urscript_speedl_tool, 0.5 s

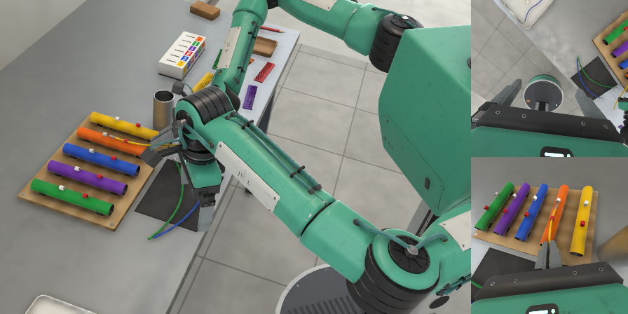R -90 934 1041, -74 66 -9, -11 1 99, 4. L 17 744 677, 0 100 0, -32 0 95, 110. Camera 994, 8 68 73, 99 -12 0

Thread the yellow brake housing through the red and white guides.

speedl(in_tool([0.002, 0.004, 0.003, 0.03, -0.01, -0.02]), a=5) # right
rq_move(254) # right
speedl(in_tool([0.000, 0.000, 0.000, 0.00, 0.00, 0.00]), a=5) # left
rq_move(0) # left
